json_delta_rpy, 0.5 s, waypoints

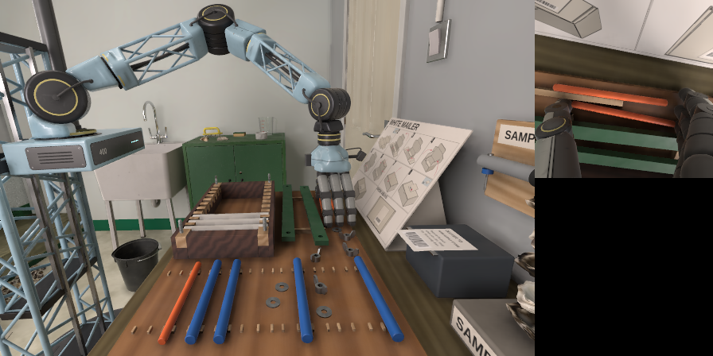R 785 -94 29, 0 0 -100, 3 -100 0, 152, tips 0 -99 173, 30 97 174, 0 97 174, -30 102 171. Camera 595 -820 322, 3 96 -27, 100 -4 -5

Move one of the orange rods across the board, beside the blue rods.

{"arm": {"position": {"x": -9.8, "y": -74.1, "z": 28.4}, "rotation": {"roll": -0.2, "pitch": 0.0, "yaw": 0.5}, "thumb": {"thumb_x": 0.0, "thumb_y": 6.5, "thumb_z": 3.3}, "index": {"index_x": 0.0, "index_y": -1.0, "index_z": 0.4}, "middle": {"middle_x": 0.0, "middle_y": -0.7, "middle_z": 0.1}, "ring": {"ring_x": 0.0, "ring_y": -8.9, "ring_z": 4.0}}}
